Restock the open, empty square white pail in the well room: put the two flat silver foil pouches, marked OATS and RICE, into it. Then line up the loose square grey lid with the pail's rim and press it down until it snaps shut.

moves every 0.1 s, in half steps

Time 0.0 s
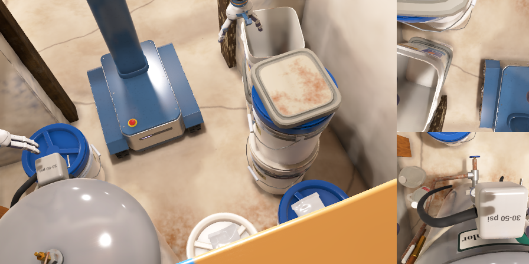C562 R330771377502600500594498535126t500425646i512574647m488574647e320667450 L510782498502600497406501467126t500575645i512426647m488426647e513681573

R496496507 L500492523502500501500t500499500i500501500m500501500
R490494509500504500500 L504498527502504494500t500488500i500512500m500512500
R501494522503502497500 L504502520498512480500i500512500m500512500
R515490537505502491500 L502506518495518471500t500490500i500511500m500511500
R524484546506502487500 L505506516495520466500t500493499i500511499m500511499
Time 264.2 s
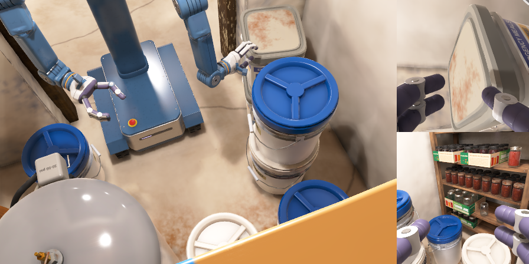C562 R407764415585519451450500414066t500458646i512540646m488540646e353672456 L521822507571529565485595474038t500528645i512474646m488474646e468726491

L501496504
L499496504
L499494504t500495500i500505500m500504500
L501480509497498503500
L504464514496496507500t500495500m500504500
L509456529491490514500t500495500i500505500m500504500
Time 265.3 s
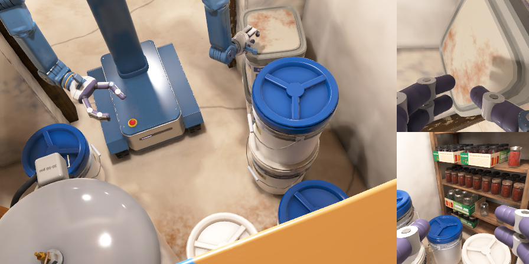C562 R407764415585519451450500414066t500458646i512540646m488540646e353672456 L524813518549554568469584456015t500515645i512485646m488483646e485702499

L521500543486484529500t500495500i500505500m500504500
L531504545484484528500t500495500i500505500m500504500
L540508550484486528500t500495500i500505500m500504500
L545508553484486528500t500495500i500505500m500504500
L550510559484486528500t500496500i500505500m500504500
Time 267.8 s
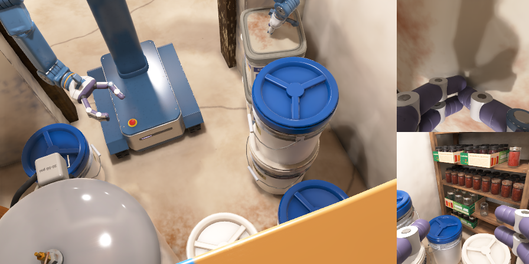C562 R406764415585519451450500414066t500458646i512540646m488540646e353672456 L546831547487591539453528417000t500504644i512495645m488494646e514709544

L499508508
hold
L499510508
hold
Li500502501
L499508508
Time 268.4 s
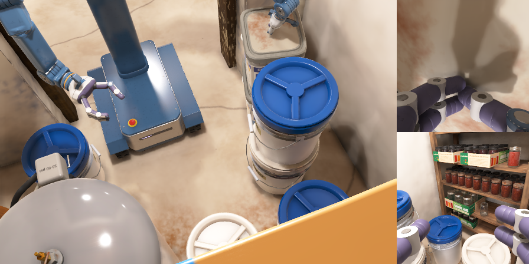C562 R406764415585519451450500414066t500458646i512540646m488540646e353672456 L546831547487591539453529417000t500504644i512494645m488494646e513709544

Lt500496498i500506500m500503499
Lt500484491i500515495m500512494
Lt500474483i500523489m500520489
Lt500474482i500525488m500521488
Lt500477483i500525488
Lt500479485
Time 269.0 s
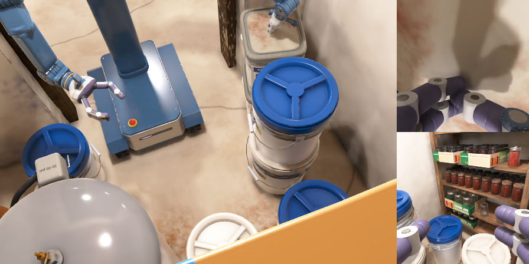C562 R406764415585519451450500414066t500458646i512540646m488540646e353672456 L546831547487591539453529417000t500496640i512496644m488498644e514709544

L498508506
L498510506t500481485
L498514506t500485488i500520491m500514492
Lt500490492i500516494m500510495
Lt500496497i500511498m500505498
L497516508t500501500i500506500m500500501
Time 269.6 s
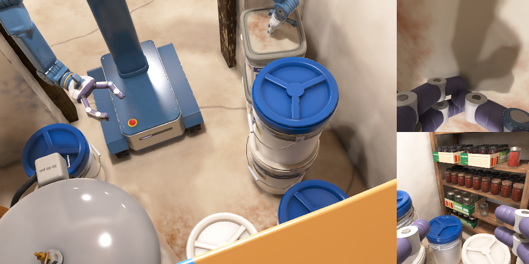C562 R406764415585519451450500414066t500458646i512540646m488540646e353672456 L546831547487591539453529417000t500498641i512495644m488497645e513709543

Lt500507502i500501502m500495502
hold
Li500502502m500496501
Lt500505502
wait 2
Lt500497499i500505501m500502499
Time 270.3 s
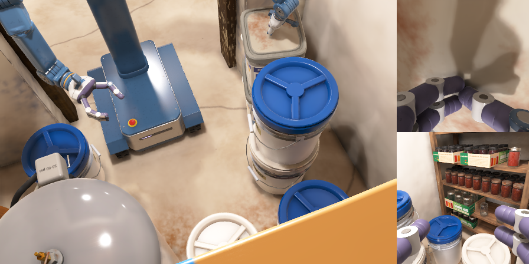C562 R406764415585519451450500414066t500458646i512540646m488540646e353672456 L546831546488591539453529417000t500504643i512493644m488492646e513709543

Lt500485492i500515496m500512494
Lt500475483i500523490m500521488
Lt500476483i500525489m500521488
Lt500479485
Lt500482487
L499516508t500482487i500525490
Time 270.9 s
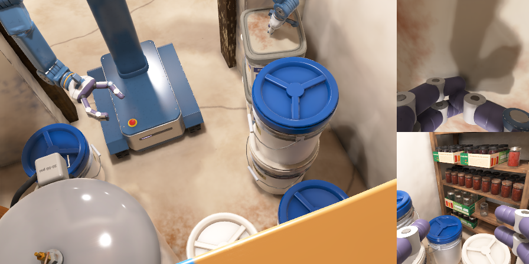C562 R406764415585519451450500414066t500458646i512540646m488540646e353672456 L546832547487591539453529417000t500495639i512495643m488497644e513710543

L499518510
L499520510t500486491i500521493m500515493
Lt500491495i500516496m500510496
L498520512t500496498i500511499m500505498
Lt500502501i500507502m500501500
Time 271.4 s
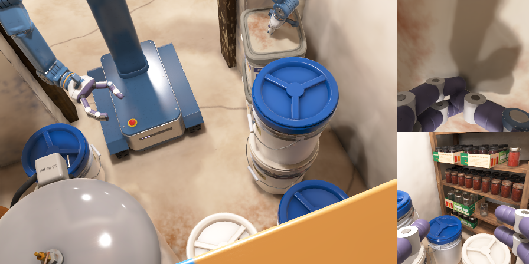C562 R405764415585519451450500414066t500458646i512540646m488540646e353672456 L546832547488592538453529417000t500496640i512495643m488497645e513710543

Lt500508503i500502504m500496502
Li500501504m500496502
L499520515
Lt500505502
Lt500505502m500497501
Lt500505502
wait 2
Lt500497499i500504502m500504498
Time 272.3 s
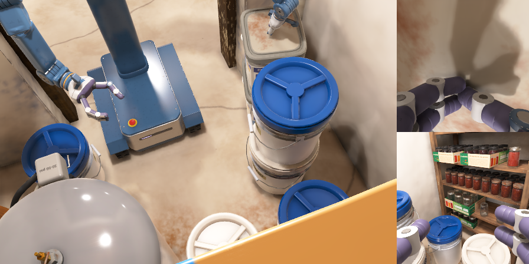C562 R405764415585519451450500414066t500458646i512540646m488540646e353672456 L546832547488592538453529417000t500504642i512495643m488492647e513710543

Lt500486493i500513498m500513494
Lt500476485i500522492m500521488
Lt500476484i500523491m500521488
L498520512i500523491
Lt500480486
Li500523492
